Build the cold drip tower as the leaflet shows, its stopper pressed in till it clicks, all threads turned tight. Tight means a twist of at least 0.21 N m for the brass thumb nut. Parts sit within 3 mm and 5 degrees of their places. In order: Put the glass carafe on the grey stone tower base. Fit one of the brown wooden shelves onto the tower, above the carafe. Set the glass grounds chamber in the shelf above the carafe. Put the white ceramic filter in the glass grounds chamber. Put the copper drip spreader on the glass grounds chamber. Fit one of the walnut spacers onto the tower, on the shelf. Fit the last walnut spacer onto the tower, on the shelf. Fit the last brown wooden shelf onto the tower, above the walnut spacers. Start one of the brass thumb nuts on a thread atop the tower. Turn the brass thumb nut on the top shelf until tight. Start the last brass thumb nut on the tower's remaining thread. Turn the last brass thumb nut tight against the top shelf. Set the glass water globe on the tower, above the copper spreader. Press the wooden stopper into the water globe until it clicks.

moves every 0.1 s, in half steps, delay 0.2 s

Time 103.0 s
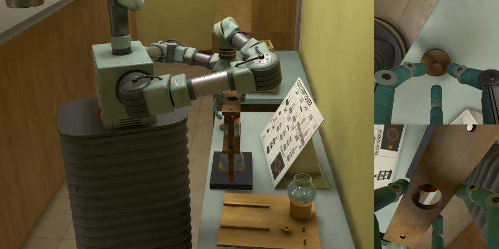C525 R531658643500600499401500513065t500449646i531519646m471519646e550611578 L538716738500600500553500585034t500525646i521487646m478487647e475649768

R498510498
hold
hold
Rt500515498i498495499m505494498
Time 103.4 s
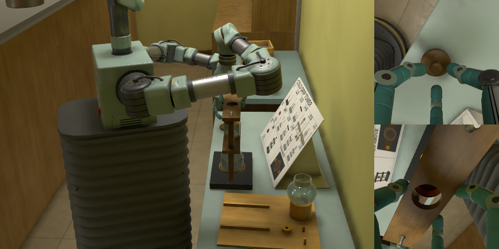C525 R531662643500600499401500513066t500449646i531519646m471519646e550614578 L538716738500600500553500585034t500525646i521487646m478487647e475649768

Rt500505500i500497500m501497500
Rt500499500i501500500m499500500
Rt500498500i502500500m497500500
Rt500497500i504501500m496501500
Rt500496500i505502500m495502500
Rt500491500i516508500m482508500
Rt500493500i514507500m485507500
